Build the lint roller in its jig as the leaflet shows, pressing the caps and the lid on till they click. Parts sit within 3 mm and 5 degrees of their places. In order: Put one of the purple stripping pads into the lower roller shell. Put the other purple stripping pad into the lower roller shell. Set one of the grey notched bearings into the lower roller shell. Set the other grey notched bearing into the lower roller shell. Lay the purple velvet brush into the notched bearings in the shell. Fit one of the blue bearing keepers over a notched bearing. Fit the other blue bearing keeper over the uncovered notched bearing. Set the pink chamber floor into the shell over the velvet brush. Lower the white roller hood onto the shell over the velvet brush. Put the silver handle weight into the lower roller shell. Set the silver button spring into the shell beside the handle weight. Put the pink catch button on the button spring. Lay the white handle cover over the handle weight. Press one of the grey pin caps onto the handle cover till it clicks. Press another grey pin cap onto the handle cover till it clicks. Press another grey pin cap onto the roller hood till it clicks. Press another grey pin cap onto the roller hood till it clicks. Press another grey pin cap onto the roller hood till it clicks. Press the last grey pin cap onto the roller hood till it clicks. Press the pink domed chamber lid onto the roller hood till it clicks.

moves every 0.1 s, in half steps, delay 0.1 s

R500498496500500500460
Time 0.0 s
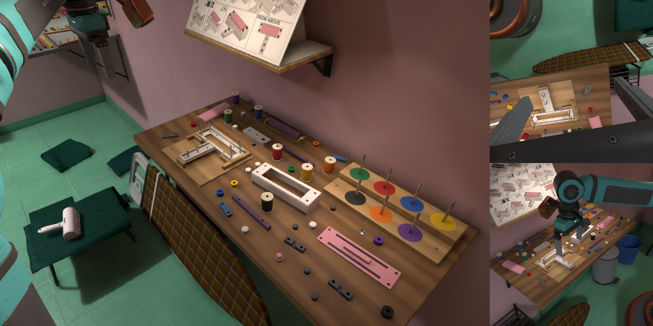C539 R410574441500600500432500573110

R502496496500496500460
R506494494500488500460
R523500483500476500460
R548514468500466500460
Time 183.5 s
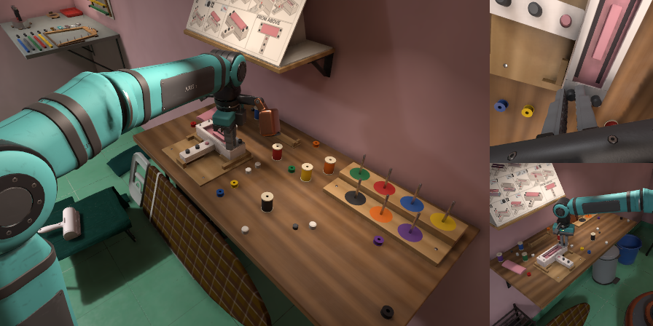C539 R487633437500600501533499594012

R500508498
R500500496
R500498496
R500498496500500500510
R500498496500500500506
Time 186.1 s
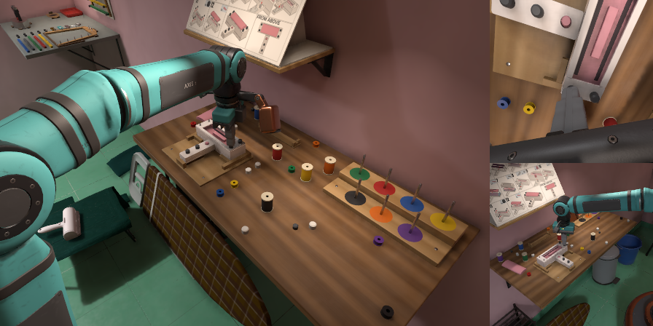C539 R487630437500600501533499594000

R502488494
R505478488
R513472475
R524468457
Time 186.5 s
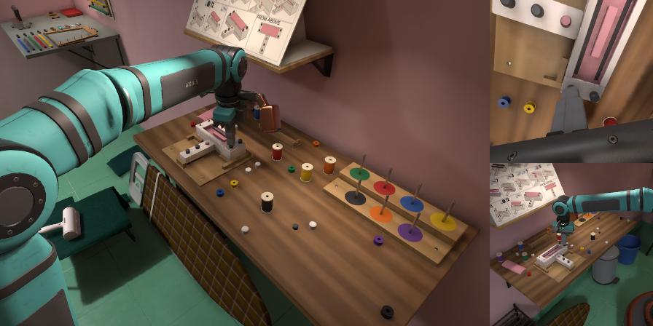C539 R488630437500600500533500594000

R542474430
R557484407500500500529
R570496389
R576506380
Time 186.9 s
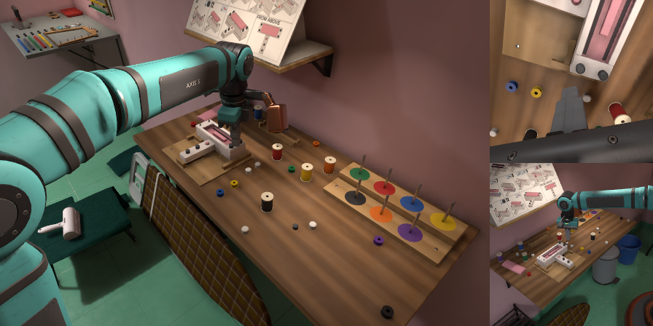C539 R493626429500600500533500594000

R578514376
R580516374
R578516372
R578516372
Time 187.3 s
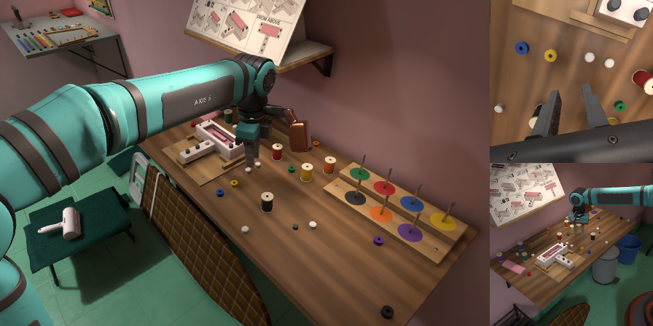C539 R504628412499600500533500594029

R578518372
R578522374
R576526376
R572532381
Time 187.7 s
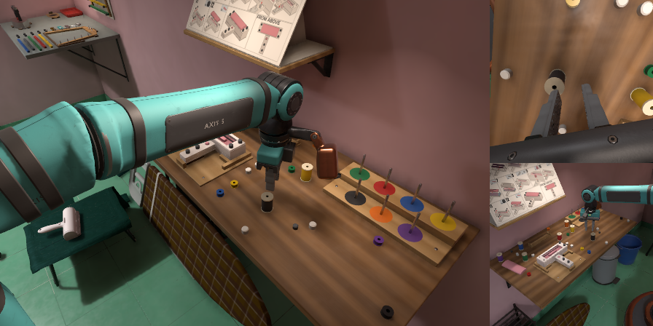C539 R516630393499600500533500594029

R559536403
R544538426
R524528455
hold
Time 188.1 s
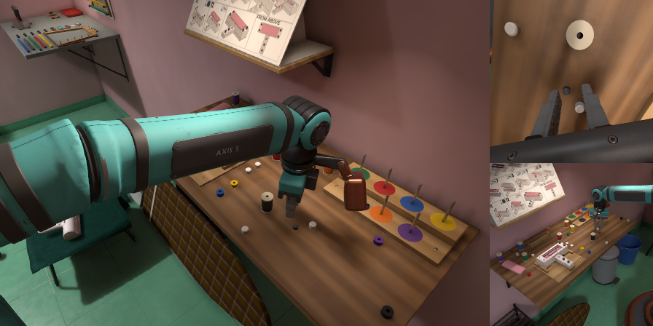C539 R526636377499600500533500594029

R502506490
hold
hold
hold
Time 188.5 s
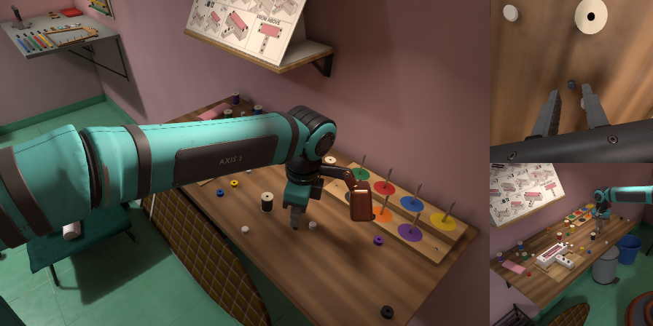C539 R528638374500600500533500594029

hold
hold
hold
R498498502
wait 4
R498516498502502500500
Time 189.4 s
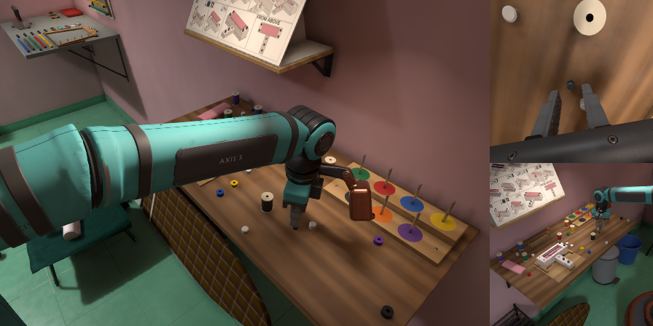C539 R527638375500600500533500594029

R500532496
R500542496
R498540498
R498528498
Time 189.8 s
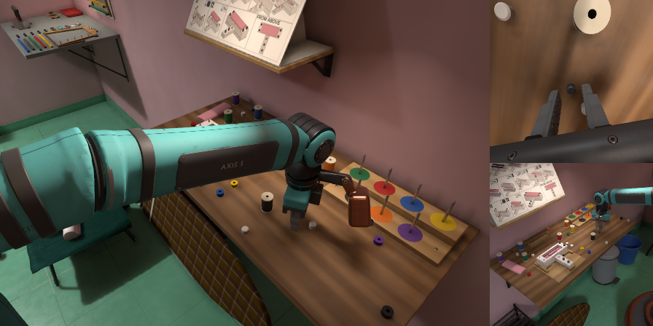C539 R528643374500600500534500594029

R498516500
R498508498
hold
hold
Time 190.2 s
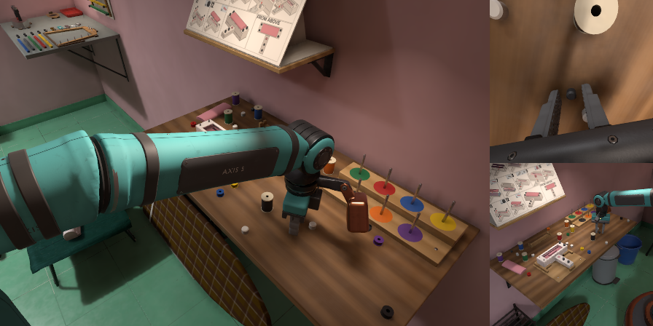C539 R528646374500600501534500594029

R498498500500500500471
hold
hold
hold
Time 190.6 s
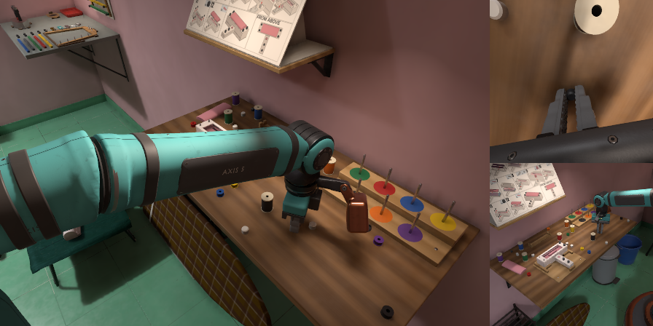C539 R528646374500600500534500594012

R498496500
R498486502
R494472510
R481452527
R467436550
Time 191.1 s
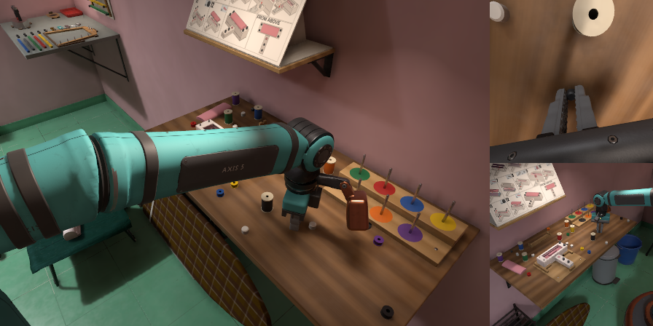C539 R527644375500600500534500594012

R450426578
R437424599
R424434614
R416450622
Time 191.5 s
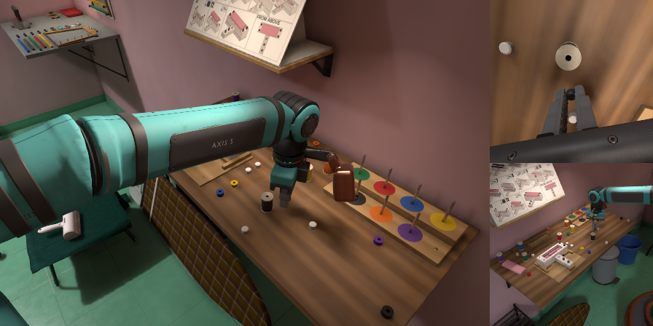C539 R520634386500600500534500594012

R408468626
R404482627
R402488627
R402488627
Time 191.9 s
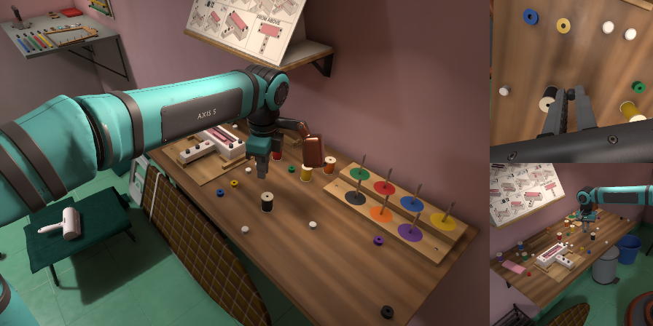C539 R507629405500600500534500594012

R402486627
R403482629
R403482629
R403484629
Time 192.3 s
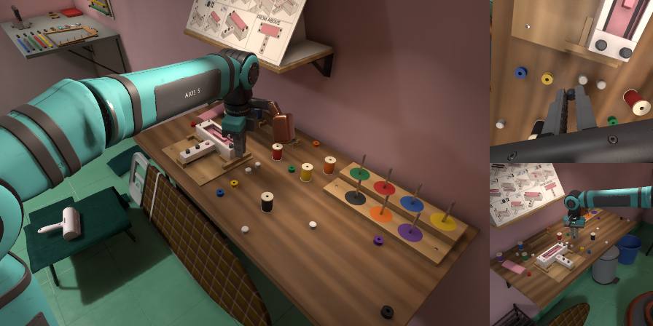C539 R493627424500600500534500594012

R403488629
R403494629
R404496627
R406500627
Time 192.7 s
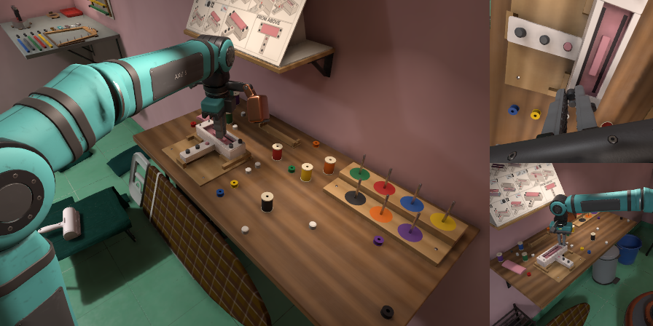C539 R479625444500600500534500594012

R410504620
R418508610
R436514585
R455518560
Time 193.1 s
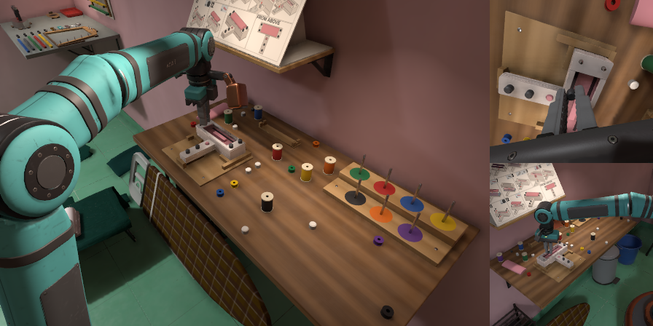C539 R465626462500600500534500594012

R474514531
hold
hold
R498498500
